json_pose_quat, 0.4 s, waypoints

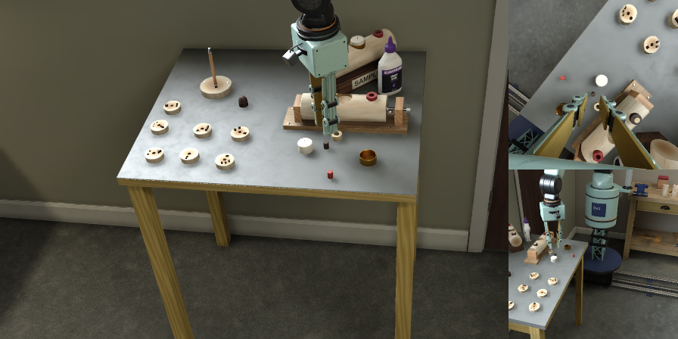R 864 -113 84, -2 -1 -100, 54 -84 0, 32. Camera 636 1213 1109, 23 -72 -65, -97 -20 -12
{"arm": {"position": [0.864, -0.113, 0.084], "rotation": [0.001, 0.959, 0.284, -0.008], "gripper": 0.032}}

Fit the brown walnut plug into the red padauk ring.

{"arm": {"position": [0.867, -0.110, 0.032], "rotation": [-0.001, 0.948, 0.317, 0.001]}}
